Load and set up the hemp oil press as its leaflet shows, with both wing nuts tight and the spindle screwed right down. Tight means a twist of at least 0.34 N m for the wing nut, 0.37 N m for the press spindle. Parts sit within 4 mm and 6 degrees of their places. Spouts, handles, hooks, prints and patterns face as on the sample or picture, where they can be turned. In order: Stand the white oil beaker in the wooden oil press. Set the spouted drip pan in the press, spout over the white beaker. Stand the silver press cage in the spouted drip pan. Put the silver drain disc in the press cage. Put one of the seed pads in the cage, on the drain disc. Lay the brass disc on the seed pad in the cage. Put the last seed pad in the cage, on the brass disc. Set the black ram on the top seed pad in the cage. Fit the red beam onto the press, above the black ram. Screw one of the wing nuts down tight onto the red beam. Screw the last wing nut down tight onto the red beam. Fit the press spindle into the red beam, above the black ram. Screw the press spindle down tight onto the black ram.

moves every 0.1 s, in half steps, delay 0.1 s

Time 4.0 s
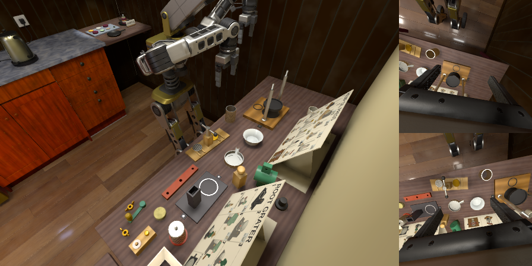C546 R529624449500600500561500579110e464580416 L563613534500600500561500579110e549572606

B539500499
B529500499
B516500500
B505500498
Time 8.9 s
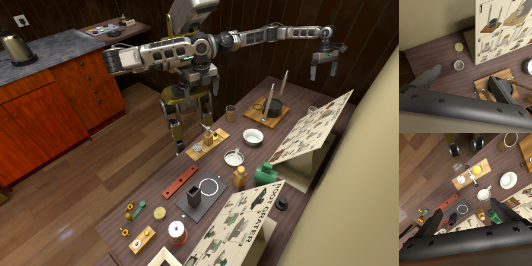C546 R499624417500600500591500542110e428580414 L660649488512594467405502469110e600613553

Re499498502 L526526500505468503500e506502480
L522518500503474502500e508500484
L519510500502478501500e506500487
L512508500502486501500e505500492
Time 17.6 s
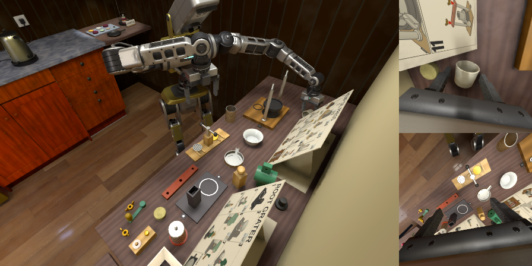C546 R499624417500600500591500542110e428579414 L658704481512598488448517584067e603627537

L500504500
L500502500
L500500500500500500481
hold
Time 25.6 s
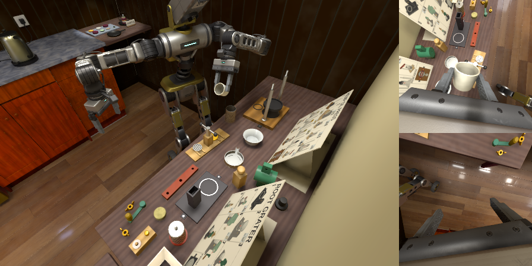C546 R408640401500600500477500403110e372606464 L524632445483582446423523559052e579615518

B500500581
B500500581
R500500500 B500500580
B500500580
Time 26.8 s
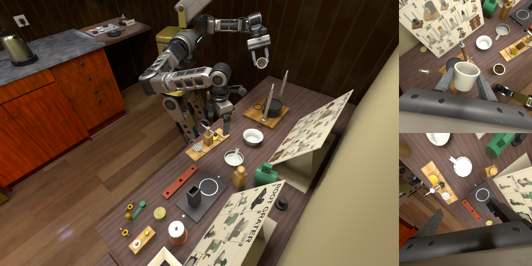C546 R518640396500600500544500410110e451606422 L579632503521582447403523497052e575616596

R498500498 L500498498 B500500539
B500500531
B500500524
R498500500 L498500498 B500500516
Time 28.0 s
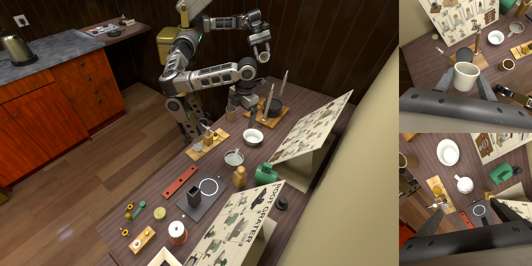C546 R538640404500600500556500417110e471607420 L585632517528582450404523484052e567616611

R498580500 L505574480466496497500
R500596500 L505590476458496498500
R500606500 L503600476452496498500
R498612500 L503602476450496498500
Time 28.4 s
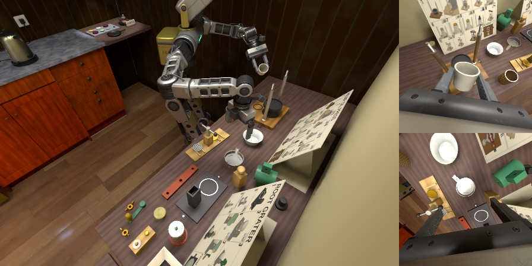C546 R537659404500600500556500417110e468610420 L586650513531564430405518475052e563633619

R498612500 L505602476450496500500
R498610500 L505602476450498500500
R500602500 L503600480452500500500
R500592500 L501594482458500500500
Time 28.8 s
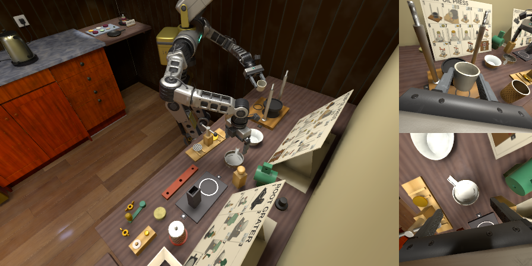C546 R537681404499600500556500417110e468613420 L587670508532537413406509468052e549657625

R498574500 L502578488468498499500
R500554500 L502560492478498499500
R500534500 L502538496488500498500
R500520500 L502520498
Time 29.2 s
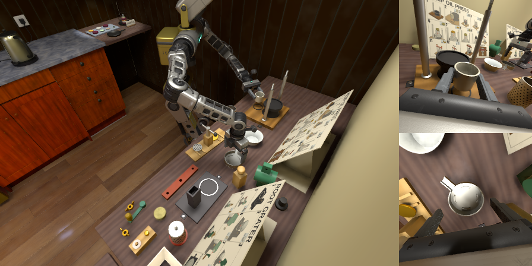C546 R537699404500600500556500417110e473614420 L587689505533514407406500467052e542666622

R500510500 L500508500
L500504500
R500500500
hold
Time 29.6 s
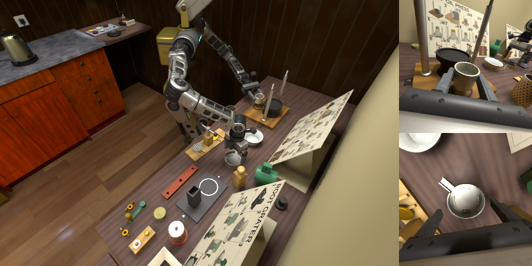C546 R537701404500600500556500417110e474615420 L587691505533513406406500467052e542666621

hold
hold
L500500500498500500500
hold
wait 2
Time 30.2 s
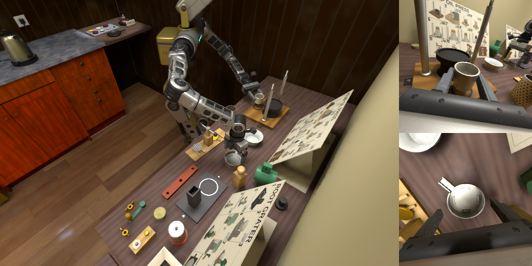C546 R537701404500600500556500417110e474615420 L587691505533512406406500467052e542666621

L500508494
L500518490
L500524488
L500524488
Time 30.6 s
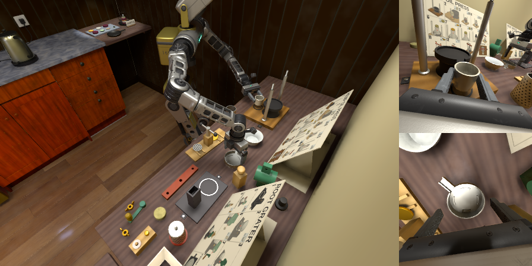C546 R537701404500600500556500417110e474615420 L587693503533512406406500467052e542667619

L500520492
L500514496
L502510498
L500506498
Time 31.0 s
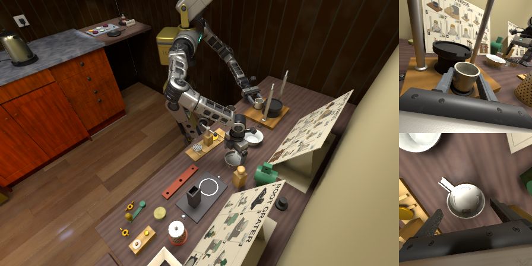C546 R537701404500600500556500417110e474615420 L587697501533512406406500467052e542667616

L500506500
L500506500
L500504500
hold
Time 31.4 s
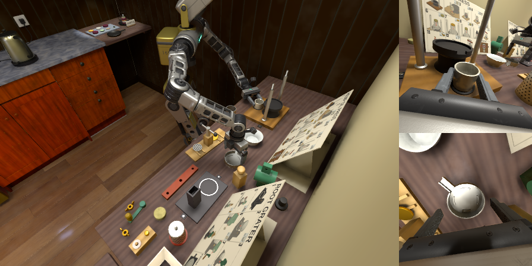C546 R537701404500600500556500417110e474615420 L587699501533512406406500467052e542667615

hold
hold
L500504500502502502513
hold
L502500500500500500500
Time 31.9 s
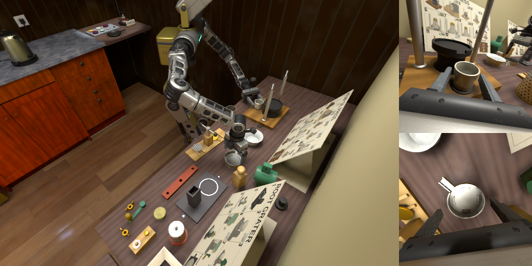C546 R537701404500600500556500417110e474615420 L587699501532513406405500468065e543667615

L500498500
hold
hold
R502510500500502500500
R502522500
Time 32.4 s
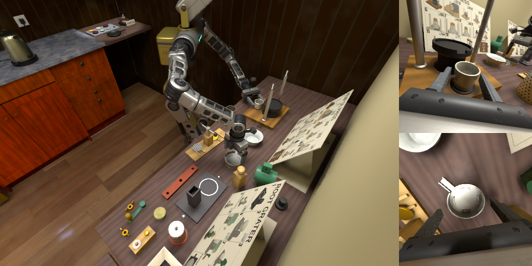C546 R537701404500600500556500417110e474615420 L587699501532512406405500468065e543667615

R502528500500502500500
R502526498
R500520498
R502512500
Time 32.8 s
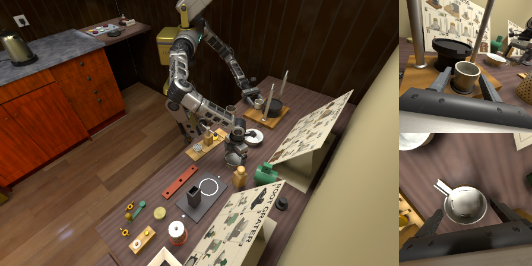C546 R537707403500600500554500416110e477616420 L587699501532512406405500468065e543667615

hold
hold
R500500500500502500479
hold
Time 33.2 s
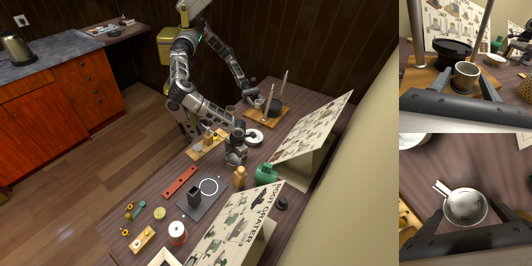C546 R538708404500600500554500416110e478616420 L587699501532512406405500468065e543667615

hold
hold
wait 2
R500478500500496500490 L500476500518502495500
R500454500500494500500 L500448500536504491500
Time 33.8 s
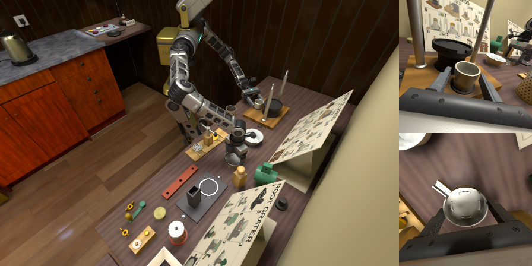C546 R537708404499600500554500416096e478616420 L587699501532514406405501468065e543667615

R500428502500490500500 L500422502548508486500e535458519
R502412506500484500500 L500412508557514484500e566418510
R507412524502480500500 L507418526565518484500
R514424548502478500500 L512438546568522486500
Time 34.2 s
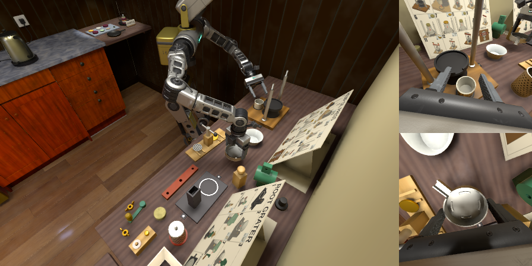C546 R538691405500600500562500422096e472614420 L587681502528545415405522480065e551657619

R521448575500476500500 L523462573568524488500
R528470597500476500500 L530482597566528492500
R532486613500476500500e534486501 L536496613564532496500e512448510
R534492621500476502500 L538504621564536500500e508438512
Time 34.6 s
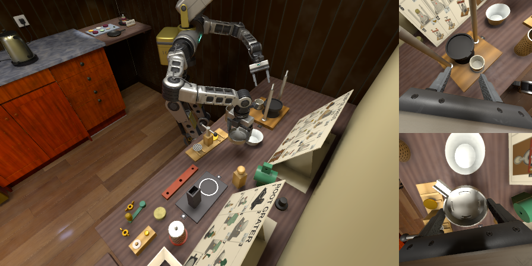C546 R543681423500600500575500434096e471613420 L593673520521580443407533513065e563630621

R534492621502476500500 L538508625562538504500
R532496621502476500500 L542502623558538506500
R534494621502476500500 L534502609552536510500
R534494623502476500500 L529500593542530510500
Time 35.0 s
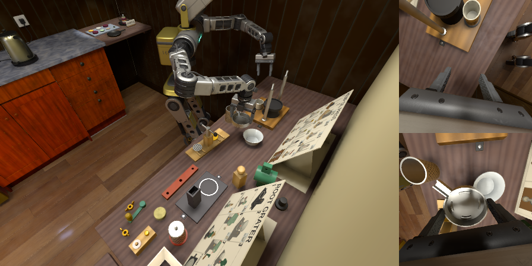C546 R550680450500600500586500450096e484609421 L601674547507598480416516551065e565619622

R534494621500476500500e593480531 L520502565530522509500
R534494621500476500500e598478541 L513502540518514505500
R534492621502476500500e596486549 L507502518510506502500
R532494621502476500500e592490557
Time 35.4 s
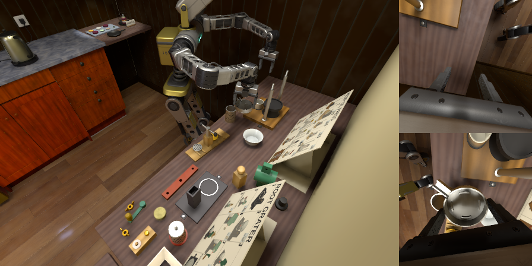C546 R558679477499600500594500467096e505605428 L605673559500600500424500565065e565615620

R532494621500476498500e593490571
R536492617500476498500e585496575
R540492603502476500500e571496574
R545492578502476500500 L500500500
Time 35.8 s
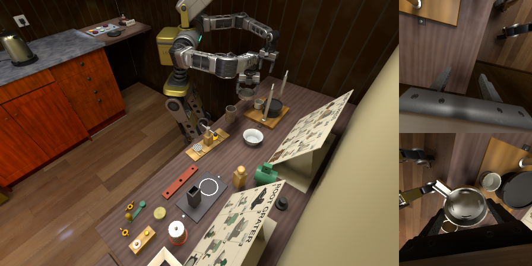C546 R566678503500600500599500485096e525603443 L605674559500600501424500565065e565615619

R559490532500476498500
R570488489500476500500
R580486449502476500500
R585488425502476498500
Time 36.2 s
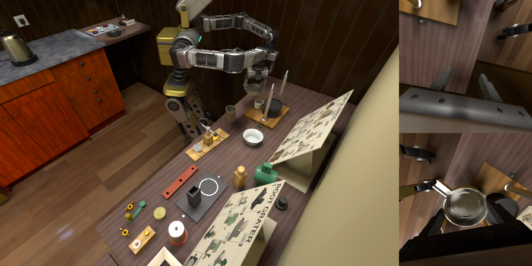C546 R579675508499600500600501503096e534604454 L605674559500600501424500565065e565615619

R585490417500476498500
R577494423498478500500
R560504442498484500500
R543510458500488498500
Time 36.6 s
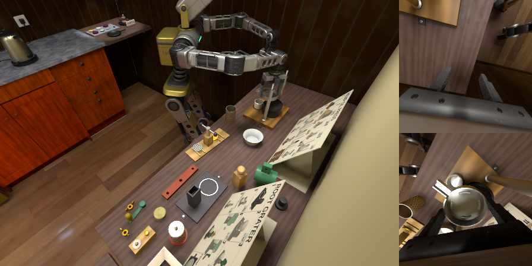C546 R597674491499600500598501520096e535607455 L605674559500600501424500565065e565615619

R523514477
R508512492
R502508498
hold
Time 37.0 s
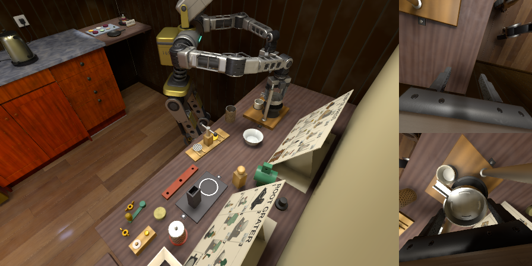C546 R601677487500600501597500524096e537610457 L605674559500600501424500565065e565615619

hold
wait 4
R504510506
R506522510500498500500
R508526512
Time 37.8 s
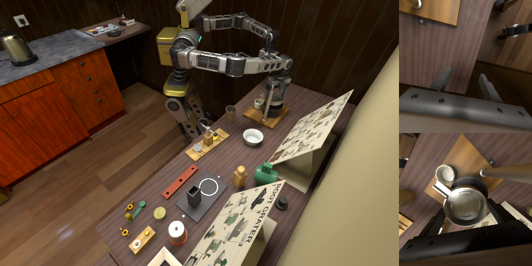C546 R602678487500600501597500524096e537610457 L605674559500600501424500565065e565615619

R508522508
R504518508
R502512504
R502508500
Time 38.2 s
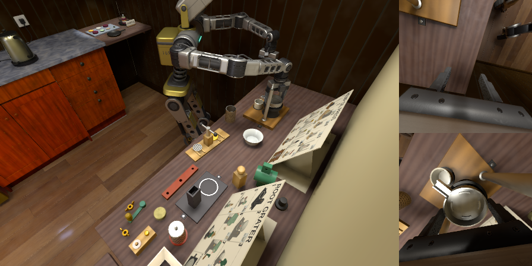C546 R603683489500600501597500525096e539614460 L605674559500600501424500565065e565615619

R500508500
R500510500
R500510500
R500508500
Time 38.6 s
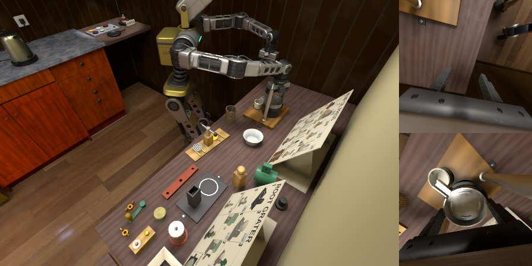C546 R604685489500600501597500525096e539615461 L605674559500600501424500565065e565615619

hold
R500500500
hold
hold
R500502500500500500511
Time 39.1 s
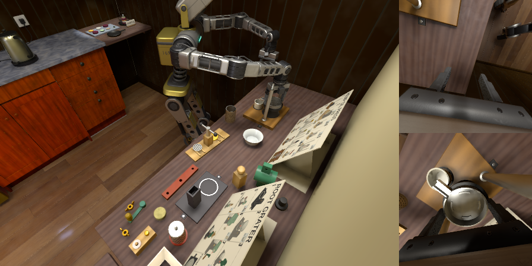C546 R604687489500600500597500525096e539615461 L605674559500600501424500565065e565615619

hold
hold
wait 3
R498474502500500500497
R496448504500502500495
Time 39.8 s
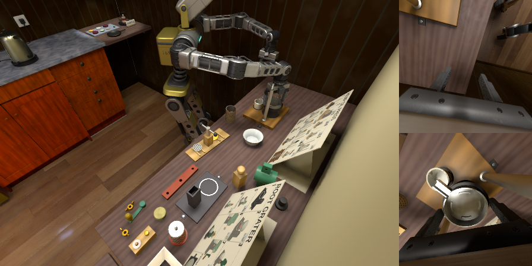C546 R604687489500600500597500525107e539616461 L605674559500600501424500565065e565615619

R483438515500506500500
R467448527500506500496
R447468542500506500500e485464479
R430488555500506502497
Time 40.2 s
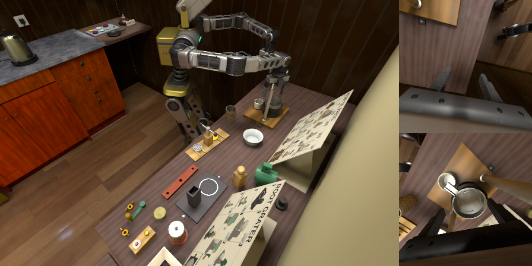C546 R601677491500600500598500522098e537609458 L605674559500600501424500565065e565615619

R418502551500506502500
R411508533500506500497
R408508505500506500500
R407508479500506502496
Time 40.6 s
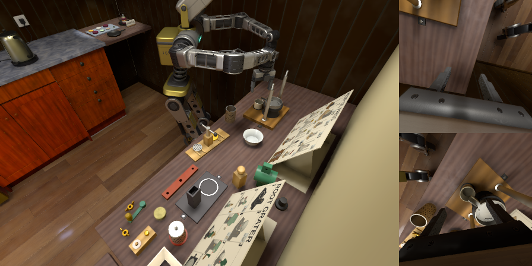C546 R582675502500600500599500517092e533604452 L605674559500600501424500565065e565615619

R406508457500506502500
R404508443500506502497
R404508437500506500500
R408508439500504500500
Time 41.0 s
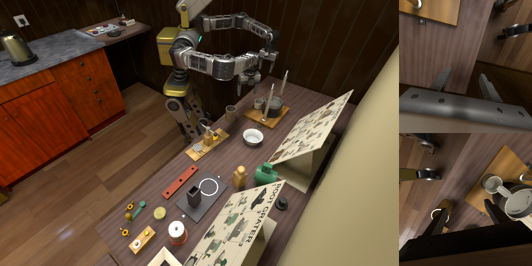C546 R564676496500600500599500513085e520604438 L605674559500600501424500565065e565615619

R420514449500504502500e420506451
R436522458500504502497
R459530471
R477532485
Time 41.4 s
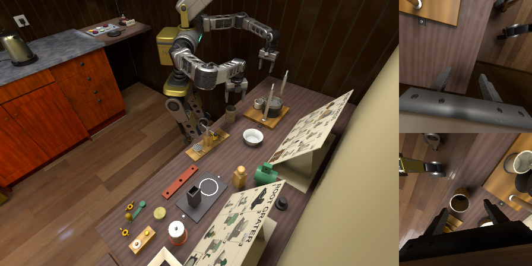C546 R545678484501600500600499509082e502606427 L605674559500600501424500565065e565615619

R492526492
R498518498
R500510500
R500504500
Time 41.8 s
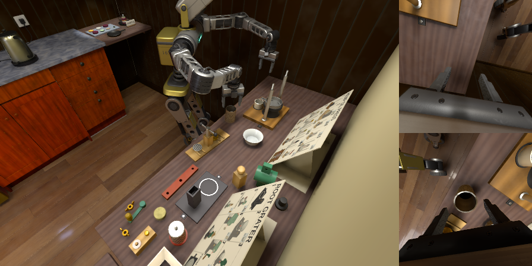C546 R541685481500600500600500509082e500609425 L605674559500600501424500565065e565615619

R500502500
R500500500500502500500
hold
hold
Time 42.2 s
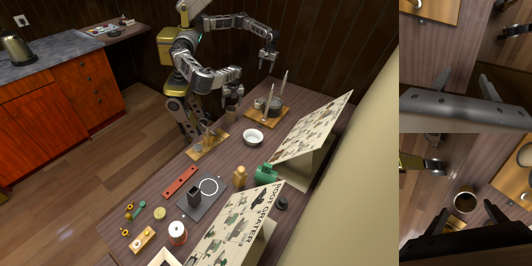C546 R541686481500600500600500508082e500609425 L605674559500600501424500565065e565615619

hold
R502512500
R502522502
R500530502
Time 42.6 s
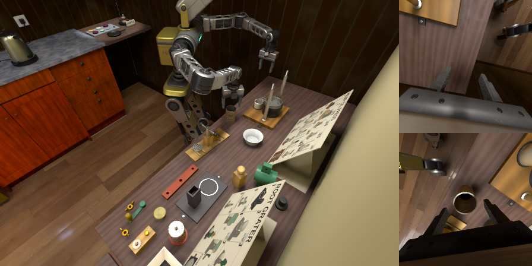C546 R541687481500600500600500508082e500609425 L605674559500600501424500565065e565615619

R500534500
R500534502
R500528502
R500518500
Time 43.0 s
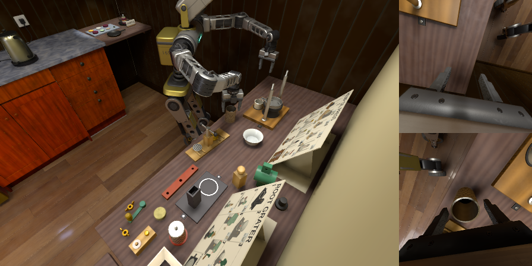C546 R541694481500600500600500508082e502612426 L605674559500600501424500565065e565615619

R500510500
hold
hold
R500500500500500500472
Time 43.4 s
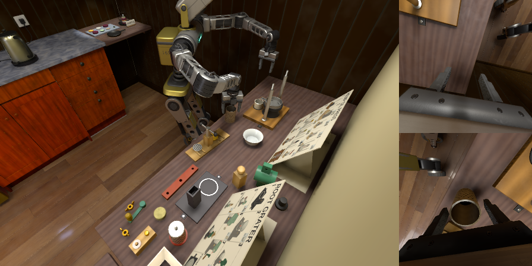C546 R541696481500600500600500508082e503613427 L605674559500600501424500565065e565615619

hold
hold
hold
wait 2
R506482502500500500490
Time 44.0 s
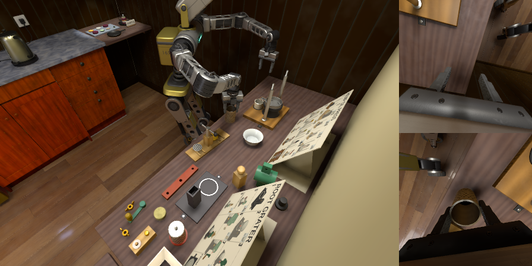C546 R541696481500600500600500508061e503613427 L605674559500600501424500565065e565615619

R514464505e508480506
R528442513e516470509
R545424518e527466517
R563416520e537460525
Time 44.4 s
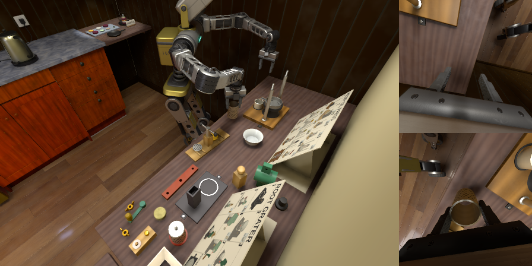C546 R545687483500600500600500508061e505610427 L605674559500600501424500565065e565615619

R579418519e545464530
R593428517e551472536
R601440512e556476544
R608448508e558482550
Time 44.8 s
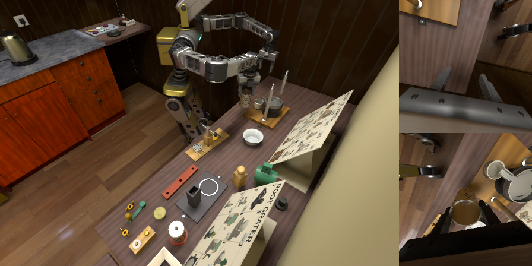C546 R561672487499600500600501508061e514602434 L605673559500600501424500565065e565615619

R612452506e558484556
R612456506
R610460506
R596480505
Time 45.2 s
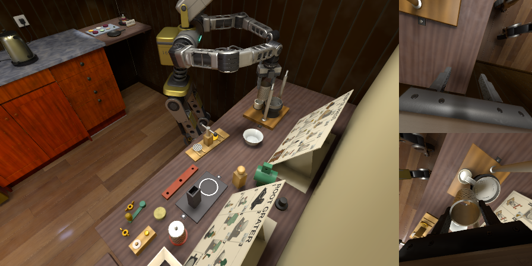C546 R588660489499600500600501508061e527599446 L605674559500600501424500565065e565615619

R576502501
R550524498
R528536497
R512534498
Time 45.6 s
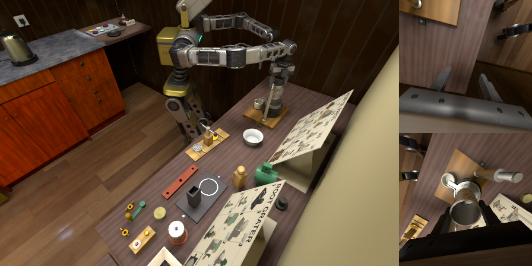C546 R602661490499600501600500508061e537601459 L605674559500600501424500565065e565615619

R504522498
R498512498
hold
R500500500
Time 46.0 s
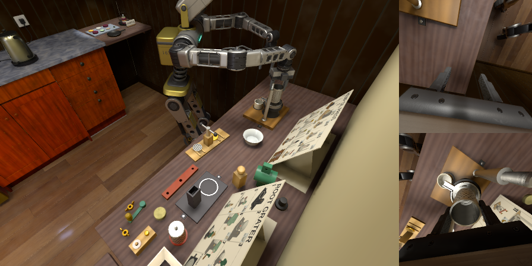C546 R604667489500600500600500508061e538604460 L605674559500600501424500565065e565615619

hold
hold
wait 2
R498506500
R498516498
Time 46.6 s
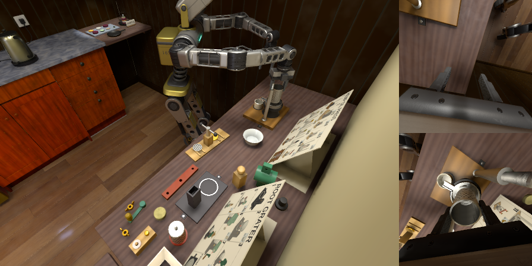C546 R604667489500600500600500508061e538605460 L605674559500600501424500565065e565615619

R500522496
R500522498
R500518500
R500512500
